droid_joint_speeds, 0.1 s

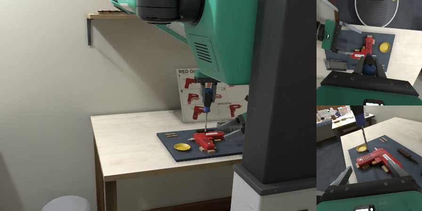R joints -16 1 9 105 65 -79 95, 410 -141 84, 30 83 -47, 94 -34 0, 110. L joints 94 4 -119 103 88 -61 -86, 435 -64 224, -2 0 -100, 9 100 0, 31. Torso joints 819. Base. Camera -686 461 562, 92 -26 -29, -27 -96 1

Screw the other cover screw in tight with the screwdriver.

[0.00, 0.00, 0.00, 0.00, 0.00, 0.00, 0.00, 0.00, -0.01, 0.01, 0.01, 0.16, -0.15, 0.03, 0.83, 1.00, 0.000, 0.000, 0.000, 0.00]
